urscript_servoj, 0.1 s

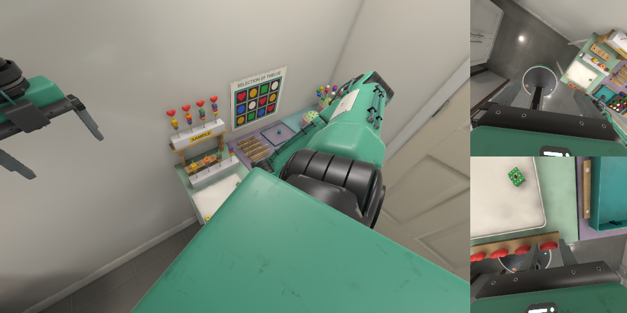R joints -16 88 -44 126 43 -47 77, 240 -444 42, 0 0 -100, -36 -93 0, 43. L joints 111 11 -86 94 -69 96 -96, 498 -59 526, 0 0 -100, 0 -100 0, 110. Torso joints 766. Camera 101 -66 774, 39 -53 -75, -80 -59 0
servoj([-0.2750, 1.5304, -0.7642, 2.1910, 0.7513, -0.8256, 1.3360]) # right
rq_move(156) # right
servoj([1.9341, 0.1943, -1.5017, 1.6348, -1.2043, 1.6815, -1.6678]) # left
rq_move(0) # left
set_torso([0.766])

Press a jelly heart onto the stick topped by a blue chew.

servoj([-0.2747, 1.5122, -0.7652, 2.1761, 0.7454, -0.8286, 1.3280]) # right
